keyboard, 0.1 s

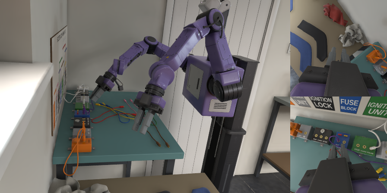R -222 416 1169, -51 77 -39, -60 0 80, 16. L 19 355 738, -28 84 -47, -85 1 52, 20. Base. Camera 1349, 3 31 95, 99 -11 0

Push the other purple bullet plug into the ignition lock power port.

R> d4 r13 w3 i1 l1 z2
